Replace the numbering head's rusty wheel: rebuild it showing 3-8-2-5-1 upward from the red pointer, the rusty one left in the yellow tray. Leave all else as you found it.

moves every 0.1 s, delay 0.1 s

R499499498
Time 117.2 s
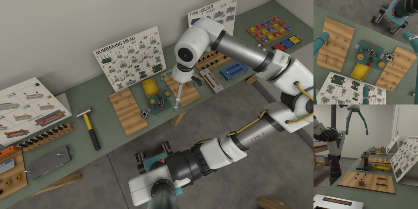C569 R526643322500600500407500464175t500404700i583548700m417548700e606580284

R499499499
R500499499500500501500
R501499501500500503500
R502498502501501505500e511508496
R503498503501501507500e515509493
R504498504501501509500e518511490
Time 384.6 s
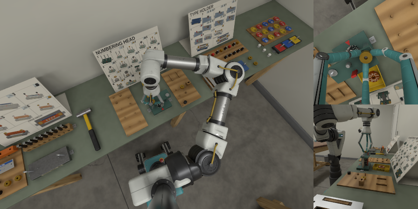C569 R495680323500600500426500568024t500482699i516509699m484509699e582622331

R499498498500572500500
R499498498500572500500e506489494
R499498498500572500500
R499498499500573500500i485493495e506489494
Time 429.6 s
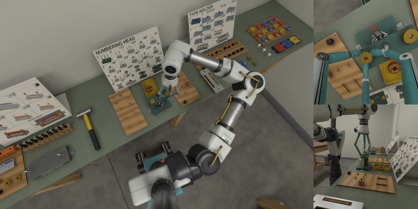C569 R517680336500600499413500550024t500482699i516509699m484510699e602627322

R499498498500555500500
R499499498500567500500
R499499498500571500500e504494495
R499499499500572500500
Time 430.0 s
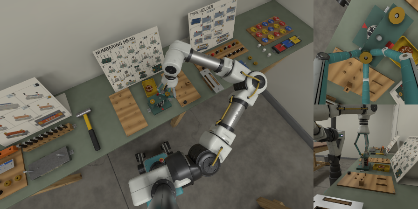C569 R517680336500600499454500589024t500482699i516508699m484510700e603625321

R499498499500572500500
R499499499500572500500
R499499499500573500500e503495496
R499499498500573499500
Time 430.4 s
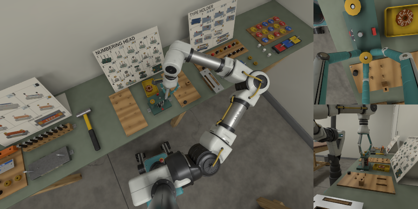C569 R517680336499600500544501590024t500482699i516508699m484510700e603622320

R499499498500573499500i489496497m509493497
R499499499500572500500e503493495
R499499499501572500500
R499499499501572500500
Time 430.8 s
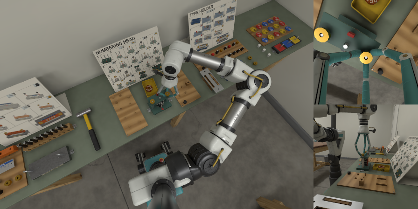C569 R517680336500600500596500528024t500482699i516509699m484510700e603619319

R499499498500573500500e502494496
R499499498500573500500
R500499498500573500500
R500499498500572500500e501494496
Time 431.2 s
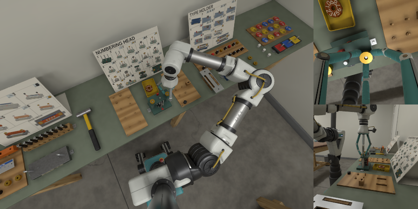C569 R517681336500600500586500448024t500482699i517509699m484510700e603617318

R500499498500572500500
R499498498500572500500t500509498i488495496m510493497e501491495
R499499498500573500500t500508497m509493497
R499499498500573500500t500510497i487495496m510493497
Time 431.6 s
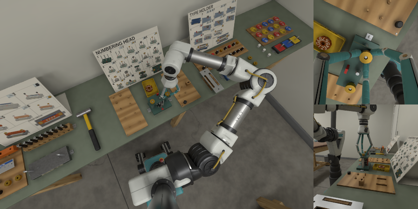C569 R517681336500600500520500402024t500482700i516508699m484509700e603614317

R499499498500573500500t500509497i489496496m509494497e501492495
R499499498500573500500i488496496
R499498498500572500500t500510497i487495496m511493496
R499499498500572500500t500512496i486494495m513492495e501492495
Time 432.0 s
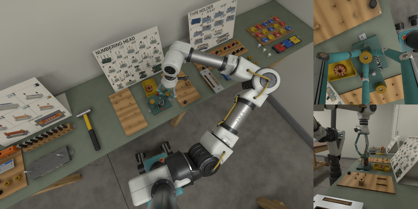C569 R517680336500600500449500414024t500482699i516508699m484509700e603612315

R499499498500572500500i485494495
R499499498500573500500
R499498498500561500500t500506499i492497498m507496498e500492495
R499498498500539500500t500500501i501500500m501500500
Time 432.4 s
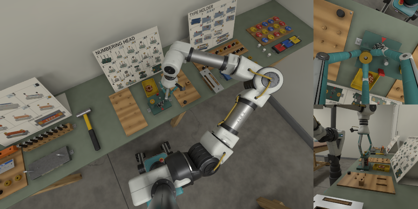C569 R517681336500600500401500487024t500482699i516509699m483509700e603608314

Rt500499500m500501500
Rt500499500i501501500m499501500
R499499499500489500500t500499499i502501500m499501500
R499499499500468500500t500498500i503502500m498501500
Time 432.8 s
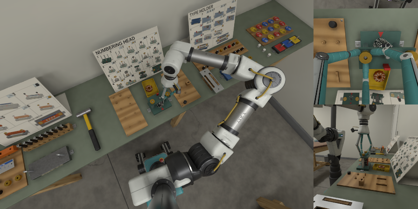C569 R517680336500600500400500500029t500479700i518509699m482510700e603607313

R499499499500449500500t500495499i504503500m496502499
R500499499500438500500t500496500e503512504
R500499499500434500500
R500499498500433500500
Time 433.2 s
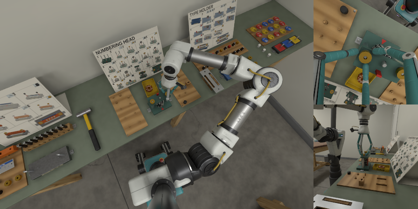C569 R517681336500600500419500441038t500475699i522512699m478512699e603610315

R499499498500433500500e503510503
R499499499500433500500
R499499499501433500500
R499499499501433500500e503511503
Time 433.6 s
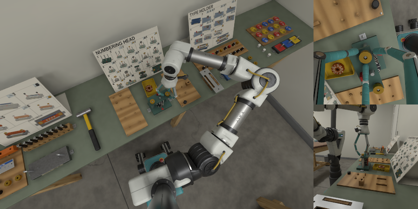C569 R517681336500600500483500401038t500474699i522512699m478512699e603613316

R500499499500432500500
R500499498500432500500
R499498498500433500500e503509502
R500499498500433500500
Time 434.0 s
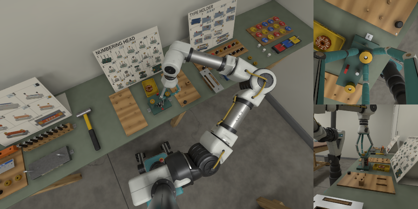C569 R517681336500600500557500418038t500474699i522512699m478512699e603616318

R499498499500433500500
R499499499500433500500e502509502
R499499499500433500500
R499499498500433500500
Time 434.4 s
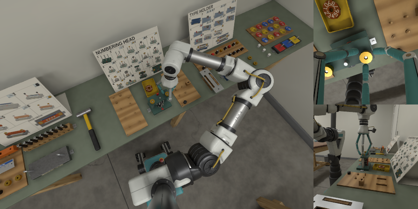C569 R517681336500600500598500480038t500474699i522512699m478512699e603618318

R499499498500433500500e504508501
R499499499500432500500
R500499499500432500500
R500499499500433500500e504509501
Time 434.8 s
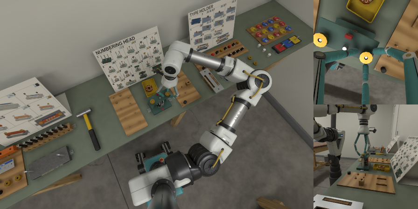C569 R517681336500600500584500555038t500474699i522512699m478512699e603621320

R500499499500433501500
R499498499500433501500
R499498498500444500500t500505500i496498500m504498500e501506501
R499499499500464500500
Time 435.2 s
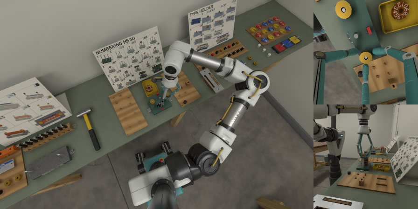C569 R517680336499600500525500597035t500476699i521512699m479512699e603623320

Rt500505500i496498500m504498500
R499499498500494500500t500505500i496498500m504498500
Rt500501500i496498500m504498500
Rt500499500i499500500m500501500
